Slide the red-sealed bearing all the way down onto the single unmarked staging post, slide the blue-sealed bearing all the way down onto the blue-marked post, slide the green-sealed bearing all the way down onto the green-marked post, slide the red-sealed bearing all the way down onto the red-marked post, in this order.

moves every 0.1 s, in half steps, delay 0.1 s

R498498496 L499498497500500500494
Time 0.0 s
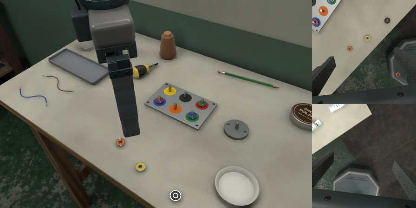C546 R570574221500600500522500403128e532522146 L481579328500600500522500403128e400524349

L499498504500496500500
L501500513500488500487
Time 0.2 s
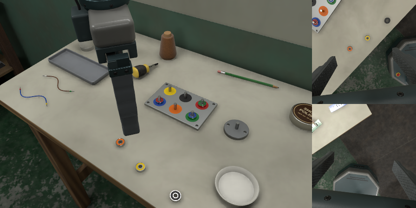C546 R570574221500600500522500403128e532522146 L481579328500600500522500403122e400524349

L506504528500476500500
R498498499 L511506541500464500488
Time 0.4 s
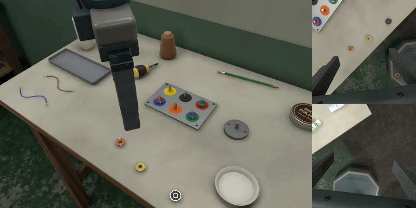C546 R570574221500600500522500403128e532522146 L482579330500600500526500403109e400524349

L513510552500456500500
L515512556501452498487
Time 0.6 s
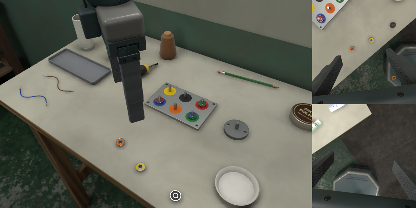C546 R570574221500600500522500403128e532522146 L483580334500600499539499408097e400524349

L514512558503450499500
L514514558503448499488
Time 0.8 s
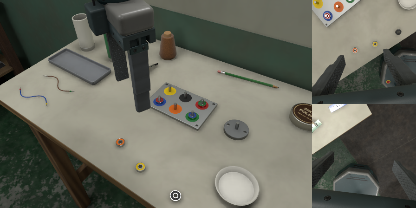C546 R570574221500600500522500403128e532522146 L484581338500600499548499412084e400525349

L514516558500448500500
L516518559501448498487
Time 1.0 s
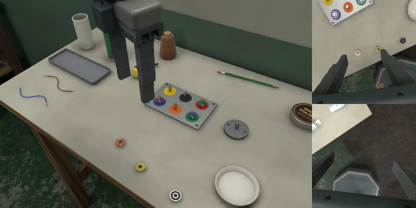C546 R570574221500600500522500403128e532522146 L485582343500600500560500420072e401525349

L514520558501450498500
L514520558503450499487
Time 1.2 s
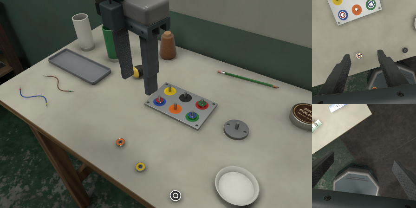C546 R570574221500600500522500403128e532522146 L487584348500600499571500429059e401525349

L515522556503450499500e520494499
L515524553502450501490e523494498
